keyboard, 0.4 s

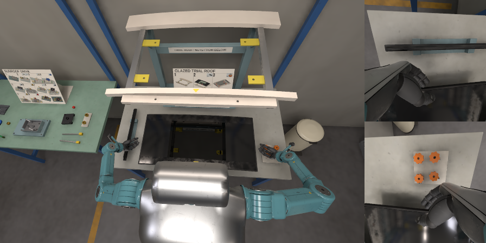R 436 1209 376, -64 30 71, 20 95 -22, 29, tips 15 25 125, 21 69 125, 4 69 126. L -426 1208 445, 75 30 59, 23 -96 18, 29, tips 15 -25 125, 21 -69 125, 4 -69 125. Base. Camera 1336, -7 90 43, 100 8 0

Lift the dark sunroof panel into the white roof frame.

R> a20 f27 w13 i6 j6 x2 thumb 0 1 0 index 0 -1 0 middle 0 -1 0 L> d21 f26 w11 i5 l7 x2 thumb 0 -1 0 middle 0 1 0
